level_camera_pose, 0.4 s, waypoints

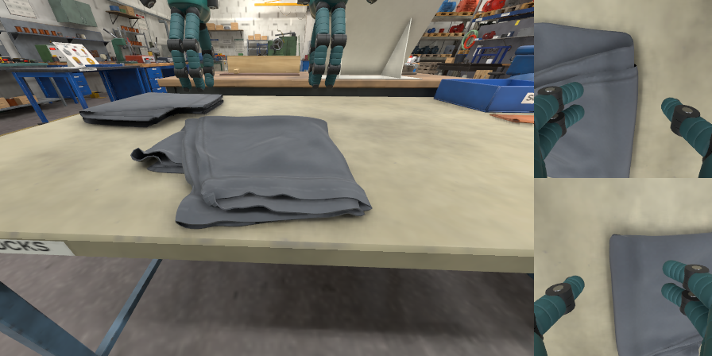R 92 28 391, -1 100 -6, -3 -6 -100, 72, tips 0 -45 146, 12 44 147, -12 44 146. L -121 32 396, 0 100 -6, 4 6 100, 71, tips 0 45 146, 12 -44 147, -12 -44 147. Base. Head 2 32. Camera 133, 0 53 85, 100 0 0
R523507348499600494497494400072t500500500i500500500m500500500 L470508349500600494504506600071t500500500i500500500m500500500 B500500500 E500500

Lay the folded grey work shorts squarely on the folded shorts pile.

R523528350499599486497486401072i500501500 L471528352500599486504514599072
